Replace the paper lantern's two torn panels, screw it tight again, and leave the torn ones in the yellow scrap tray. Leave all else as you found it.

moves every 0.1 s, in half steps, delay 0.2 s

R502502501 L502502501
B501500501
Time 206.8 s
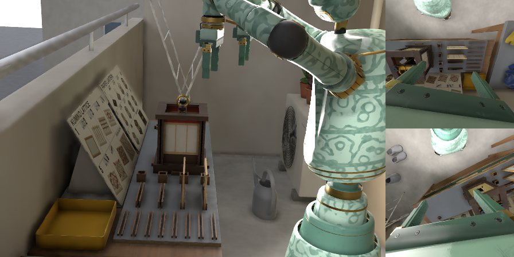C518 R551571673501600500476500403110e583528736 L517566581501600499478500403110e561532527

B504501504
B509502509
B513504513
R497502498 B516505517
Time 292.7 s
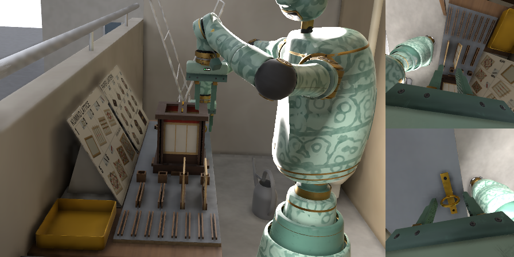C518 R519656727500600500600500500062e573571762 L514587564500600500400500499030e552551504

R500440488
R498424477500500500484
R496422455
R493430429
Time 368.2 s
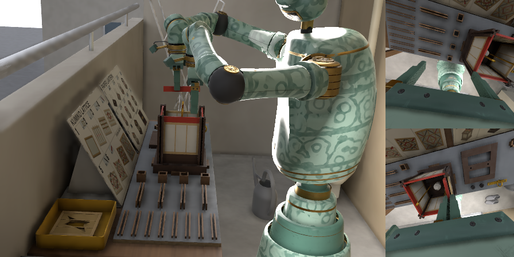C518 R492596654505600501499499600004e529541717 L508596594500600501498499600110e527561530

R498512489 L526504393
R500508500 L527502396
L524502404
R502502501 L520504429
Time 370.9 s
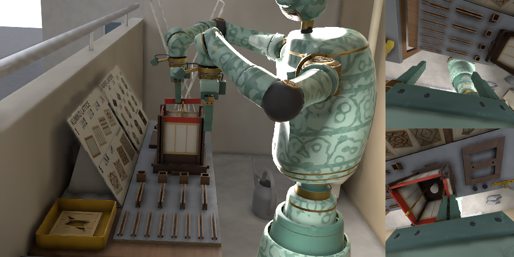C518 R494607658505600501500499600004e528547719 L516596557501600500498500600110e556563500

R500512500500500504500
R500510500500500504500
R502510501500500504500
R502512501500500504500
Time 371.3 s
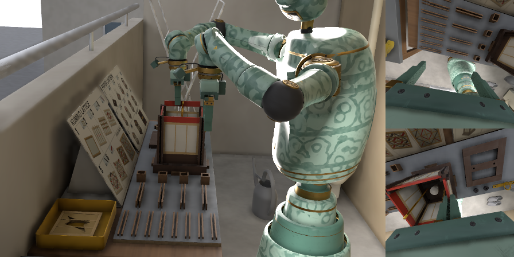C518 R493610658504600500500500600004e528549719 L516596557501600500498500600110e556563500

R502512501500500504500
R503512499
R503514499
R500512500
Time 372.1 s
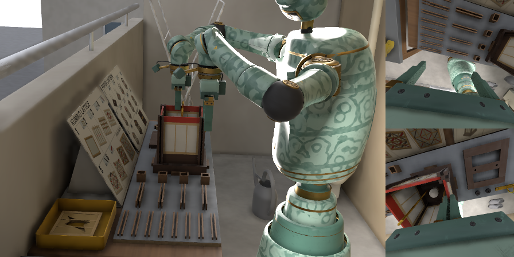C518 R493614658501600500500500600004e528551720 L516596557501600500498500600110e556563500

R502504501502500501512
hold
hold
hold
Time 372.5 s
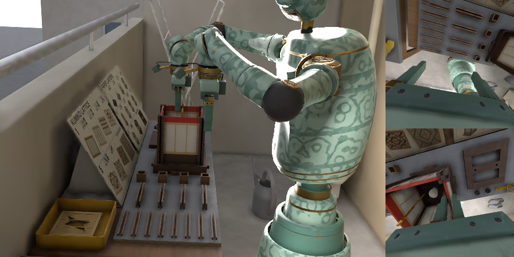C518 R494614658501600501500499600016e528551720 L516596557501600500498500600110e556563500

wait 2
R500486500
R500468500
R502446504499504502500
R502432511499512502530
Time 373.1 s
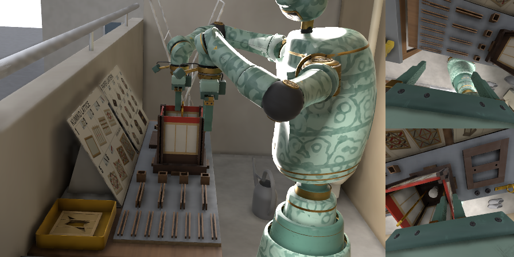C518 R493613658501600501500499600016e528551720 L516596557501600500498500600110e556563500

R498442532500530500500
R494464553500552500500
R493488574498572499500
R492506586498586499500
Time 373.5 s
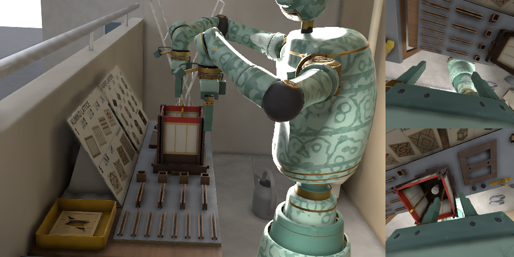C518 R493601661500600500511500599046e531544722 L516596557501600500498500600110e556563500

R492524586500586500500
R491538580500582500500
R490558570501576498500
R489578564501572498500
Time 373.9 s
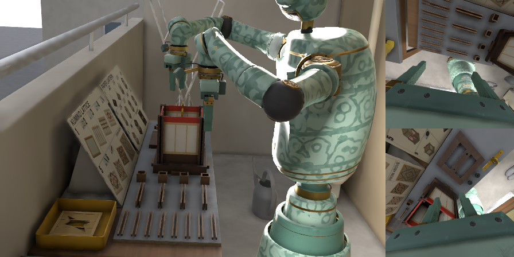C518 R491601678500600499565501576046e537547734 L516596557501600500498500600110e556563500

R491588558502568501500
R491592554502564501500
R493594543500552500500
R494592532500538500500
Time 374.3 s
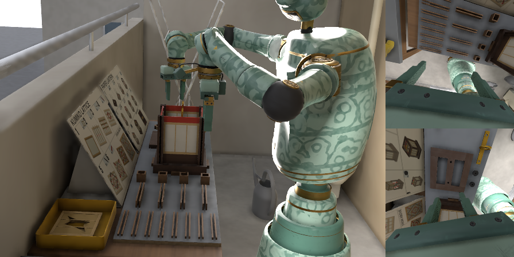C518 R489616692500600500595500530046e541557742 L516596557501600500498500600110e556563500

R496580517500520500500
R501562506499508502500
R502538501
R500518500
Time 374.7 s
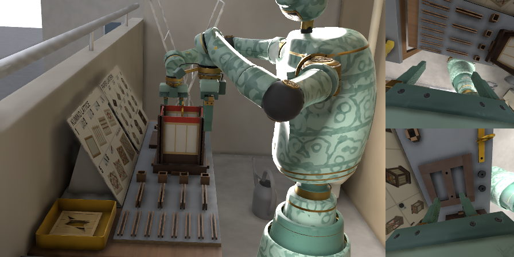C518 R488635699501600500600499501046e543567743 L516596557501600500498500600110e556563500

R500506500
hold
hold
hold
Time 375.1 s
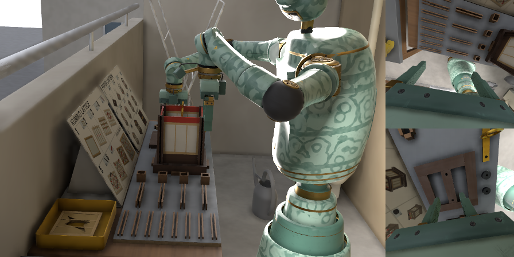C518 R488640699500600500600500500046e543570743 L516596557501600500498500600110e556563500

hold
R500514500
R500528500
R503550499e495516492
R503564499
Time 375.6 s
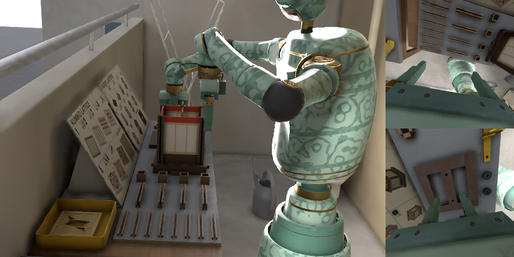C518 R488642700500600500600500500046e543571743 L516596557501600500498500600110e556563500

R502564501
R502556501502500501500
R500540500
R501524498
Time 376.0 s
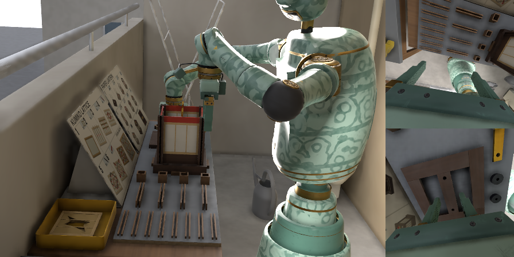C518 R488654700500600500600500500046e542576741 L516596557501600500498500600110e556563500

R500510500
R502504501
hold
R500502500500500500477
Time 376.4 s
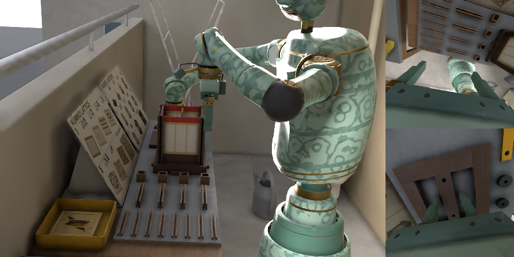C518 R488659700500600500600500500046e542579740 L516596557501600500498500600110e556563500

hold
hold
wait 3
R502486501500500500490
R502468501
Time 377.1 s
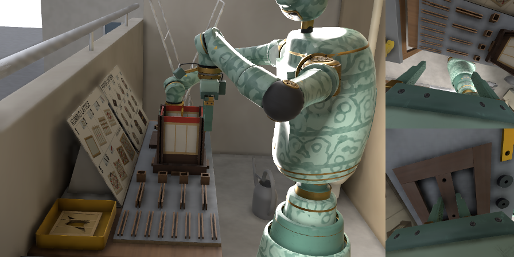C518 R488659700500600500600500500029e542579740 L516596557501600500498500600110e556563500

R500440500
R501418498
R503402499
R503396499
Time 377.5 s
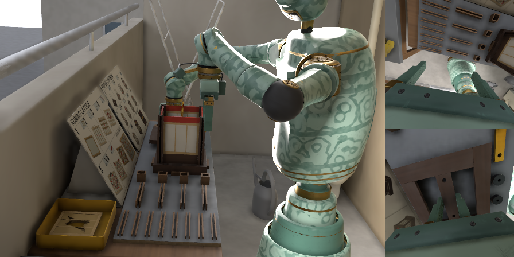C518 R488652700500600500600500500029e542575742 L516596557501600500498500600110e556563500

R500394500
R501394498
R503394495
R502396489
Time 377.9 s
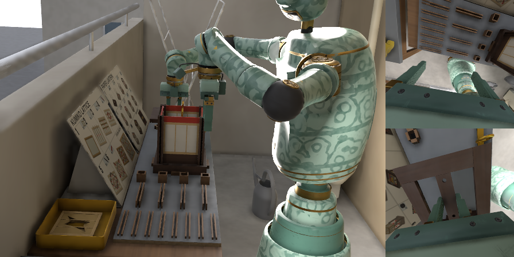C518 R488630700500600500600500500029e544565744 L516596557501600500498500600110e556563500

R502402478
R506410461
R511430443
R516454427
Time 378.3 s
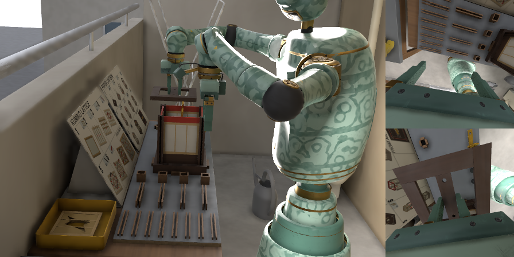C518 R488607697500600500600500500029e543554744 L516596557501600500498500600110e556563500

R522480412e471482460
R526496400e465490451
R529502397
R527504399
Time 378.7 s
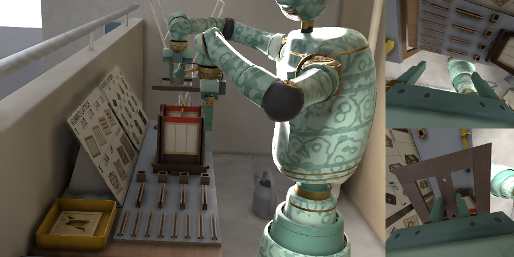C518 R491597682500600501600500500029e538547736 L516596557501600500498500600110e556563500

R527504399
R528506406
R521510428
R513512454
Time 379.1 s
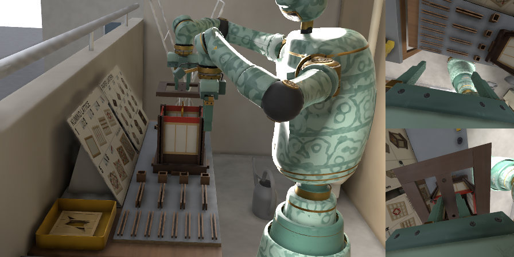C518 R497597660500600501600500500029e530547723 L516596557501600500498500600110e556563500

R507510478
hold
R500504500
hold
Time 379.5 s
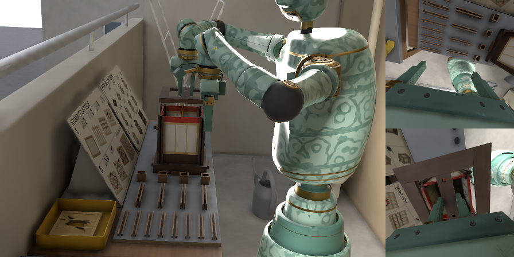C518 R500599649500600501600500500029e526549715 L516596557501600500498500600110e556563500

hold
hold
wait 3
R499502490
R496506481
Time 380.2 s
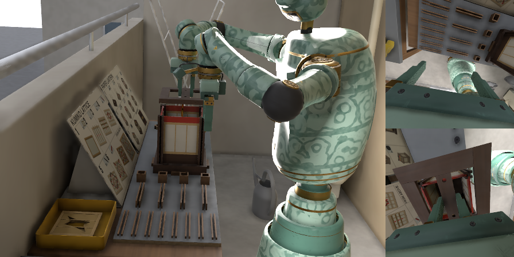C518 R500599649500600501600500500029e526549715 L516596557501600500498500600110e556563500

R492510468
R492514461
R493516467
R496516481
